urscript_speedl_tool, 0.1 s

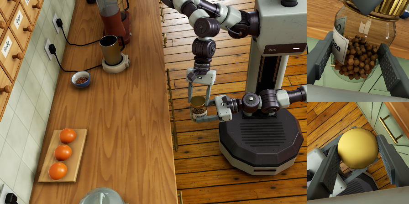R 56 992 860, -16 88 -45, -94 0 34, 59. L 47 1060 861, -99 10 -5, -5 0 100, 70. Camera 1118, -10 74 66, 99 13 0

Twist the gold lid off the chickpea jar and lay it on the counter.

speedl(in_tool([0.000, 0.003, 0.002, -0.01, -0.03, 0.00]), a=5) # right
rq_move(82) # right
speedl(in_tool([0.000, 0.000, 0.000, 0.00, 0.00, 0.00]), a=5) # left
rq_move(107) # left
